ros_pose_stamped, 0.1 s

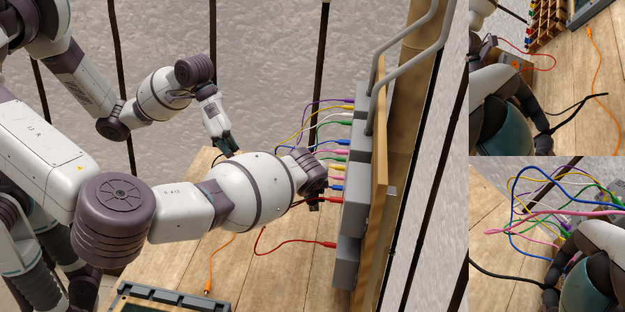R 776 -42 124, 27 15 -95, 26 94 22, 0, tips 24 45 132, 28 71 135, 9 56 79. L 545 91 186, 39 14 -91, -30 95 2, 0, tips 24 -43 133, 27 -70 135, 9 -56 78. Base. Camera 571 -1038 872, -1 85 -52, 100 2 0
right_pose: {position: {x: 0.7759, y: -0.0417, z: 0.1236}, orientation: {x: 0.146, y: 0.977, z: 0.094, w: 0.123}}
right_gripper: {position: 0.0000}
right_thumb: {thumb_x: 0.0243, thumb_y: 0.0452, thumb_z: 0.1324}
right_index: {index_x: 0.0280, index_y: 0.0713, index_z: 0.1349}
right_middle: {middle_x: 0.0089, middle_y: 0.0562, middle_z: 0.0785}
left_pose: {position: {x: 0.5452, y: 0.0909, z: 0.1856}, orientation: {x: -0.145, y: 0.966, z: 0.040, w: 0.208}}
left_gripper: {position: 0.0000}
left_thumb: {thumb_x: 0.0242, thumb_y: -0.0430, thumb_z: 0.1332}
left_index: {index_x: 0.0272, index_y: -0.0696, index_z: 0.1355}
left_middle: {middle_x: 0.0090, middle_y: -0.0561, middle_z: 0.0785}
base: {forward: 0.0000, left: 0.0000, turn_left: 0.000}

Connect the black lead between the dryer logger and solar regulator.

right_pose: {position: {x: 0.7946, y: -0.0155, z: 0.1127}, orientation: {x: 0.146, y: 0.977, z: 0.093, w: 0.128}}
right_thumb: {thumb_x: 0.0261, thumb_y: 0.0558, thumb_z: 0.1276}
right_index: {index_x: 0.0297, index_y: 0.0602, index_z: 0.1279}
right_middle: {middle_x: 0.0089, middle_y: 0.0563, middle_z: 0.0786}
left_pose: {position: {x: 0.5451, y: 0.0907, z: 0.1862}, orientation: {x: -0.145, y: 0.966, z: 0.039, w: 0.208}}
left_thumb: {thumb_x: 0.0249, thumb_y: -0.0477, thumb_z: 0.1317}
left_index: {index_x: 0.0282, index_y: -0.0637, index_z: 0.1324}
left_middle: {middle_x: 0.0091, middle_y: -0.0562, middle_z: 0.0784}
base: {forward: -0.0001, left: 0.0000, turn_left: 0.000}
